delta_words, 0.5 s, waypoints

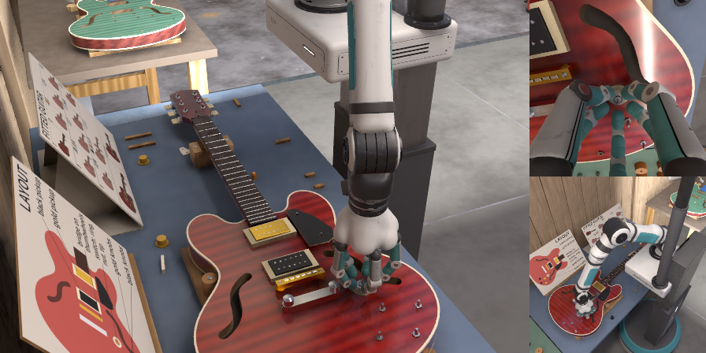R 142 710 737, 1 100 0, 73 0 -69, 24, tips 0 -20 147, 19 -6 147, 12 16 147, -11 16 146, -19 -6 147. Base. Camera 802, -2 56 83, 100 3 0

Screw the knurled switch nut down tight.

R down 7 ccw 62 open 1i500500500m500500500r500500500l500499500 B500500500
